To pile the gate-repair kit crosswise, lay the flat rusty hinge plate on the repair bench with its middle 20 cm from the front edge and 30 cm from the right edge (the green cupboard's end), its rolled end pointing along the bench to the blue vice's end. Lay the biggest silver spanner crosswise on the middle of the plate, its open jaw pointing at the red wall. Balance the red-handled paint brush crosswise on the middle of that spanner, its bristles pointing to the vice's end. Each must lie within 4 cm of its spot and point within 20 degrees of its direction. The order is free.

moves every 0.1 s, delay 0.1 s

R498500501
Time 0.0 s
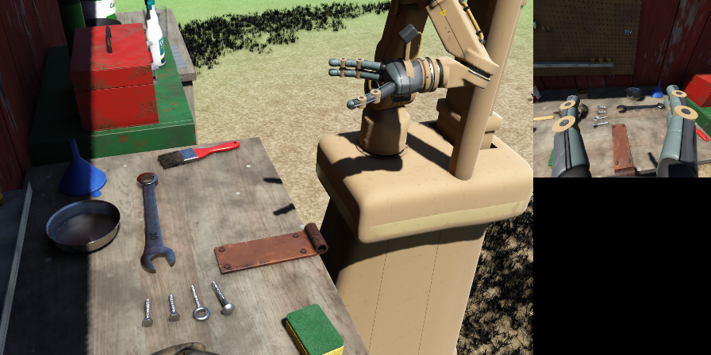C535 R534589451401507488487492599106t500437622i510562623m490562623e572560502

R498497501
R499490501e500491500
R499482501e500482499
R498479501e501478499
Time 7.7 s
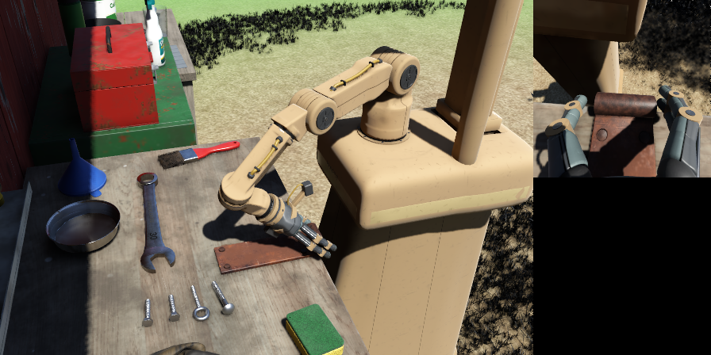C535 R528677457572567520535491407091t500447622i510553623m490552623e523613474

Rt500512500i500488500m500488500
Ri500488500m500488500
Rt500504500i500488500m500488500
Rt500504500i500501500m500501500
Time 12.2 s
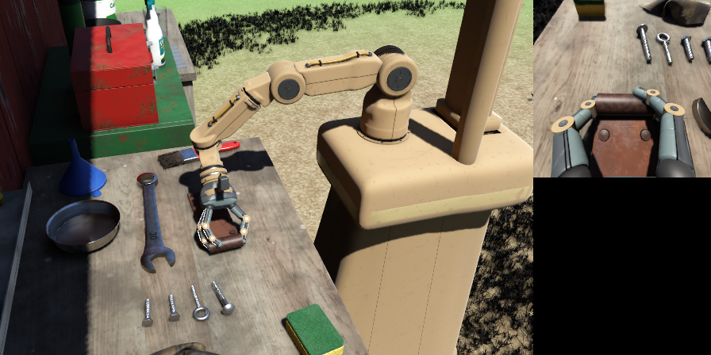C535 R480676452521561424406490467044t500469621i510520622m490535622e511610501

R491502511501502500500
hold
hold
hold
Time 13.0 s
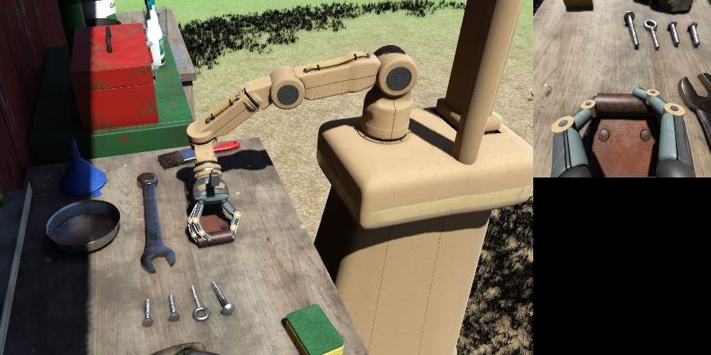C535 R475677456516562423405490472044t500469621i510520622m490535622e512614504

hold
R500499501500500500500
hold
Ri500495499
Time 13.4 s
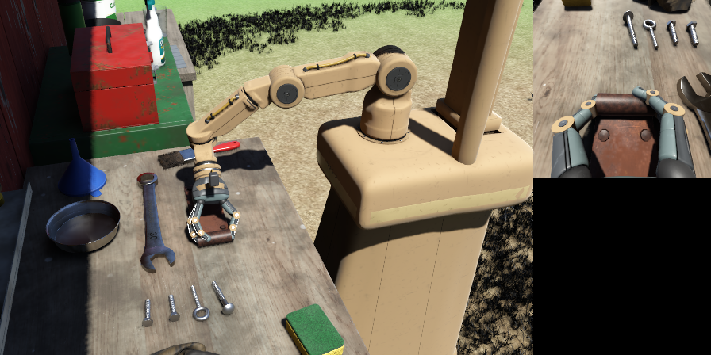C535 R475677456516562424405490472044t500469621i510520622m490535622e511614504

hold
Rt500521495m500477496
R501501501t500510498i500497499m500488499
R501502501501500500500t500499500i500499500m500500501
R501502501502499499500i500501500m500501501
R501502500t500498500i500501500m500501501
R501502500501500500500t500499500i500502500m500501500
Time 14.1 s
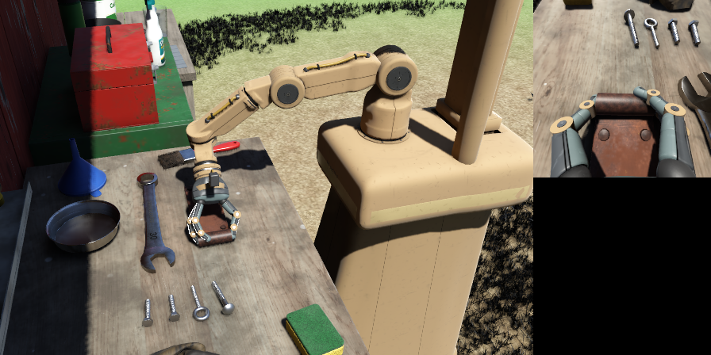C535 R475677456517563425405491471048t500467621i510521622m490537622e512614504

R501502500502500500500t500497500i500504500m500502500
R501502500502500500500t500491501i500517501m500508501
Rt500483500i500529500m500515500
R500501500501500500500t500481500i500536498m500519500
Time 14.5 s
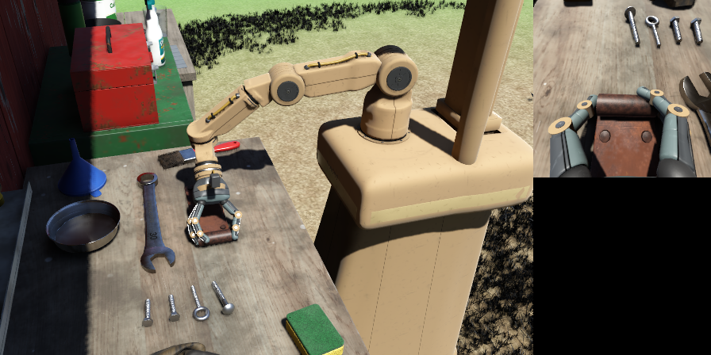C535 R476677456516565426405490471060t500461622i510529623m490541623e511612503

R499501500502500500500t500484500i500533495m500522498
Rt500493500i500519497m500510500
Rt500497501i500502501m500500501
Rt500499500i500494503m500493501
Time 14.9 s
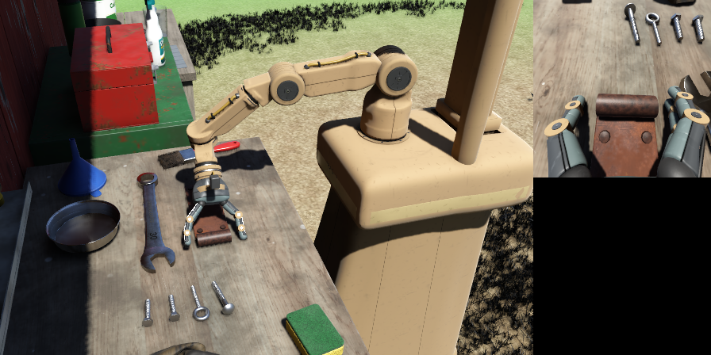C535 R475677456516566427405491471105t500444622i510564620m490563622e511612503

Ri500492503
Rt500501500i500496502m500499500
R500494501t500508500i500493501m500496500
R499485501t500511500i500488500m500491500
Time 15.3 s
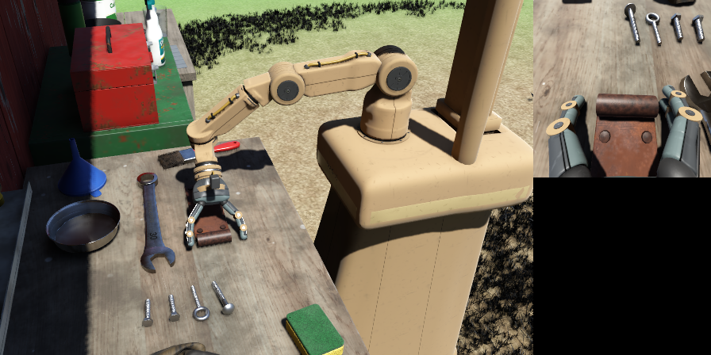C535 R475677456516566427405491471098t500444622i510557623m490557623e511612503

R495478504500503500500m500488500
R491475509500507500500t500507500i500489500m500488500
R485478515500512499500t500505500i500488500m500488500
R479485520499516499500t500504500i500488500m500488500
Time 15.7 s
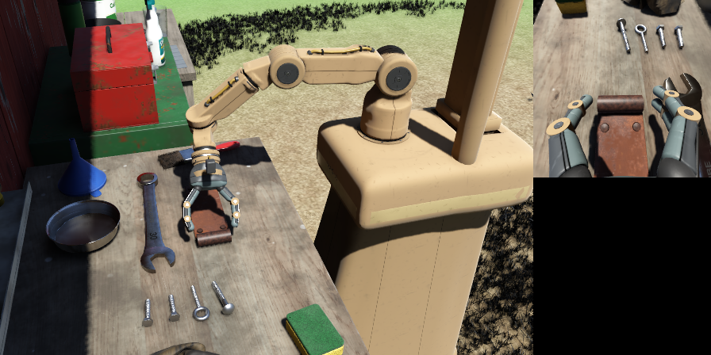C535 R472668458510567426403491478075t500455622i510544623m490544623e511603504

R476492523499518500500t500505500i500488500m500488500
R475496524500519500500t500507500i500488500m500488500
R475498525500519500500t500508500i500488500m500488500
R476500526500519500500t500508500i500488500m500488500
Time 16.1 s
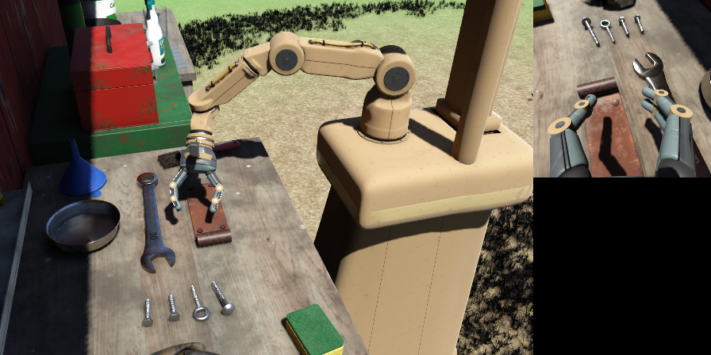C535 R462664468491566426400492505054t500461622i510530623m490530623e512598509

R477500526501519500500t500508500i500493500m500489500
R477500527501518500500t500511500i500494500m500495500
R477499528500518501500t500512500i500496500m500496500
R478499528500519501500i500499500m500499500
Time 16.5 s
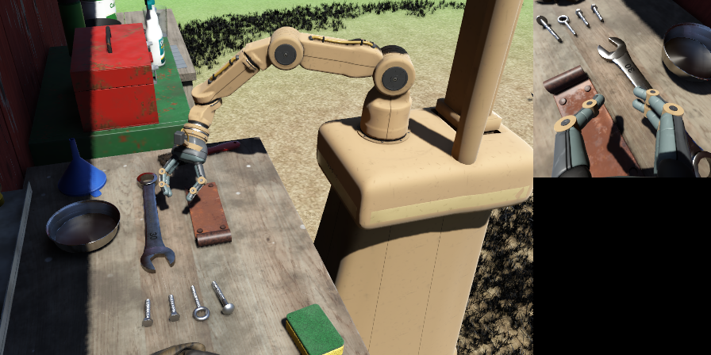C535 R452664479471566431406492532034t500472622i510520623m490520623e512597514

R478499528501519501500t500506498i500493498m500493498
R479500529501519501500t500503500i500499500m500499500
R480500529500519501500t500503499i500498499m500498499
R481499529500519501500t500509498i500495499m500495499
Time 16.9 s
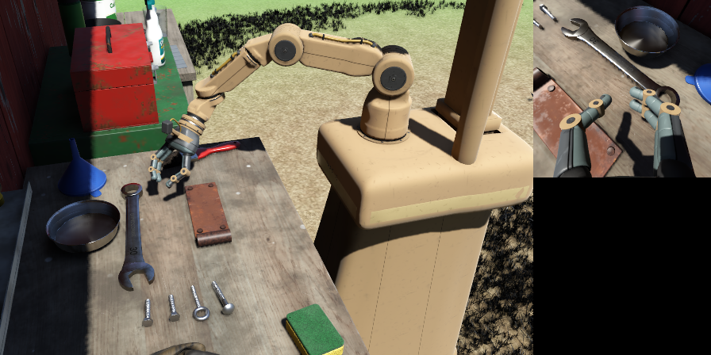C535 R442664492452566442419491557022t500480622i510517623m490516623e513596518

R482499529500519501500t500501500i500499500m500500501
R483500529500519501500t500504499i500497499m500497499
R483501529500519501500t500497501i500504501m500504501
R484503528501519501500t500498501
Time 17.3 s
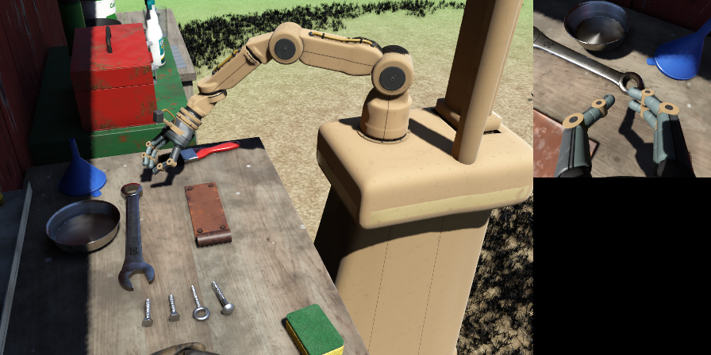C535 R434664505437565458438490578016t500484621i510514622m490514622e513596520

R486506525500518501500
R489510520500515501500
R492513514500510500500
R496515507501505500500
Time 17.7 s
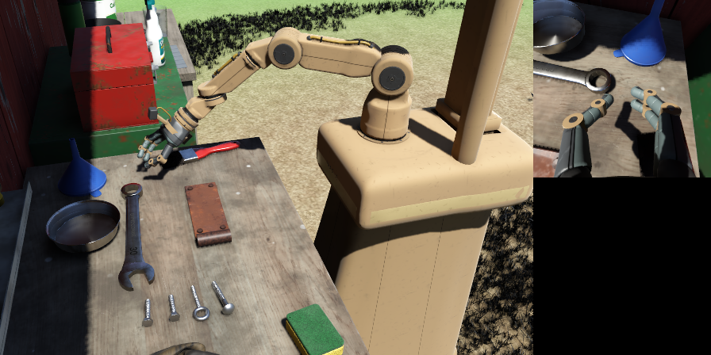C535 R429667515428564474458490590021t500482622i510518623m490518623e513599521

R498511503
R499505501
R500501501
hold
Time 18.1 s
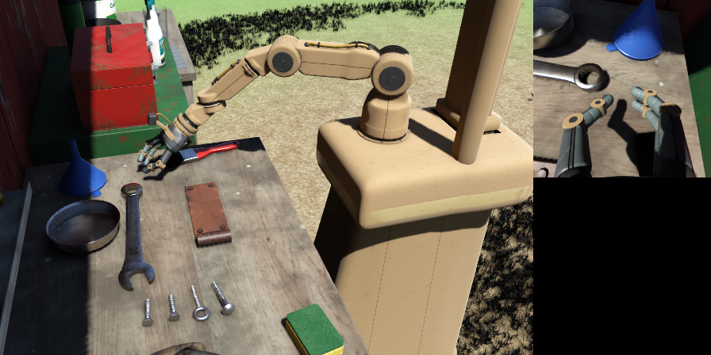C535 R428671516427565476461489591022t500482622i510518623m490518623e512604521

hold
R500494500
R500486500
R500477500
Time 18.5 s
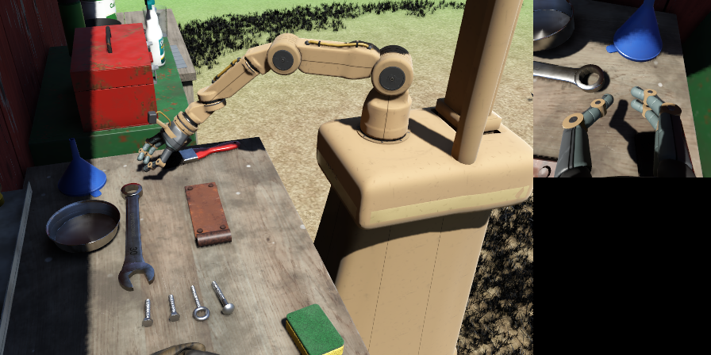C535 R428669516427565476461489591022t500482622i510518623m490518623e512603521

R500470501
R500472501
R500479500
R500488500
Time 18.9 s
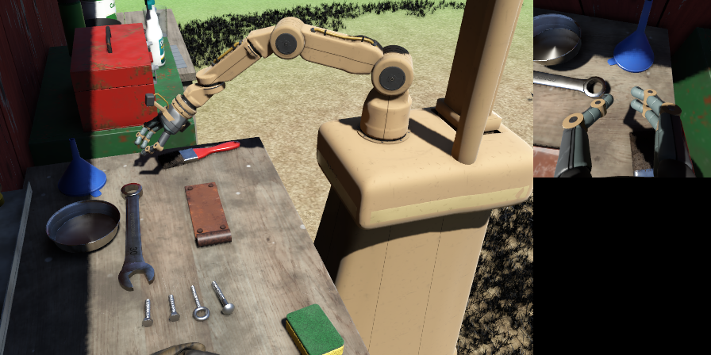C535 R428658516427565477461489591022t500482622i510518623m490518623e514594521

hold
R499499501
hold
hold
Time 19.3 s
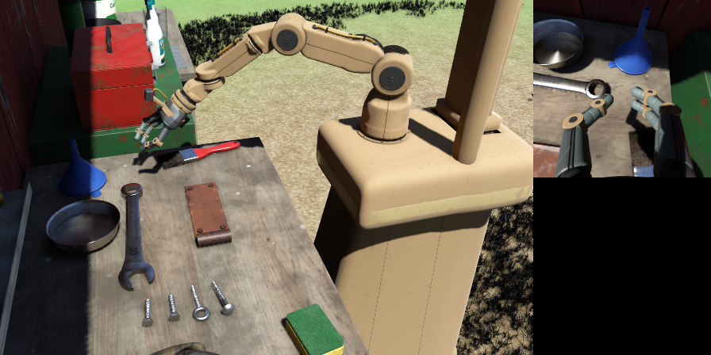C535 R428655516427565476461489591022t500482622i510518623m490518623e514591521

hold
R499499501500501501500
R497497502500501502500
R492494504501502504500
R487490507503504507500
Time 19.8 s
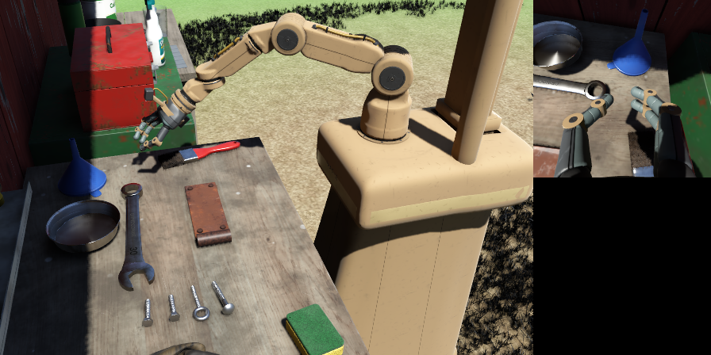C535 R428655517426564477461488592022t500482622i510518623m490518623e514591521

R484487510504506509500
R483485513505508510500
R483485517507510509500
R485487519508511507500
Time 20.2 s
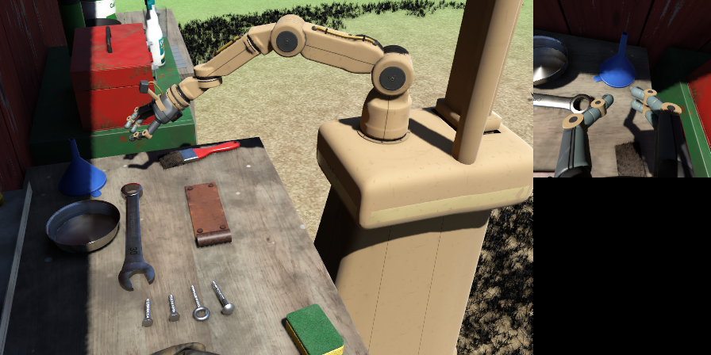C535 R421649521418555487471479593022t500482622i510518623m490518623e514592520

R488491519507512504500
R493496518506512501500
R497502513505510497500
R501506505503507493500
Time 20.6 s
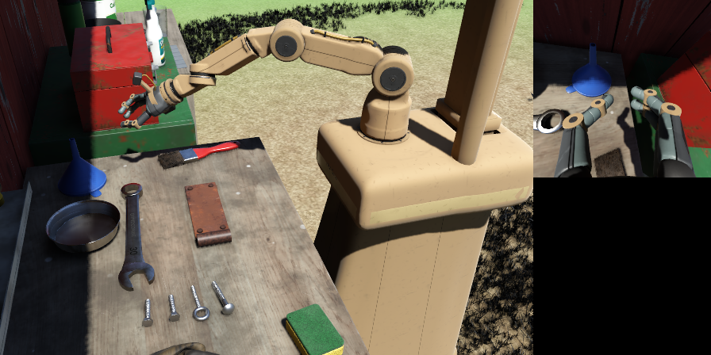C535 R417646529414551507489468594022t500482622i510518623m490518623e513595518

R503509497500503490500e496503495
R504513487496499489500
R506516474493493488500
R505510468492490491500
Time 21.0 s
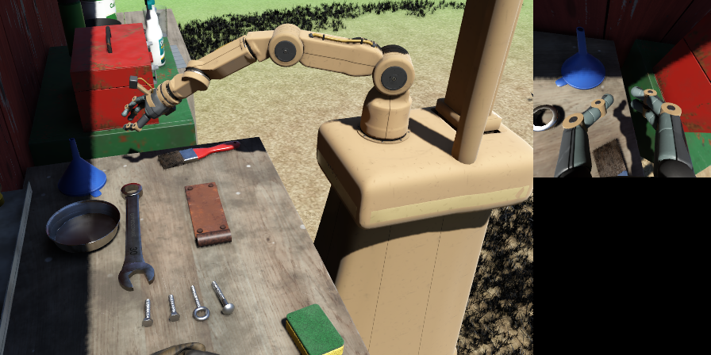C535 R418650529421560513491468594022t500482622i510518623m490518623e512596516

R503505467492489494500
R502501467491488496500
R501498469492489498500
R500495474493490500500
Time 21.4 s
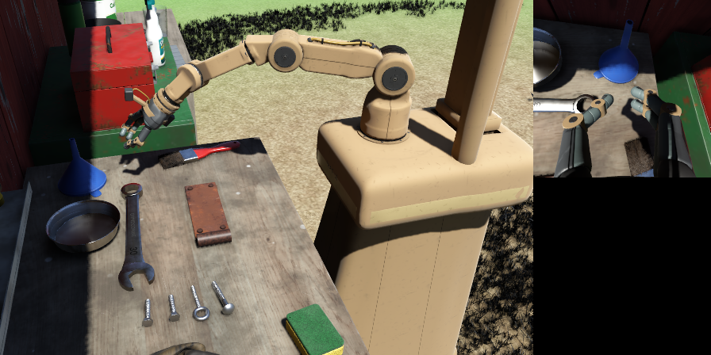C535 R420653514427568493474482595022t500482622i510518623m490518623e512598514

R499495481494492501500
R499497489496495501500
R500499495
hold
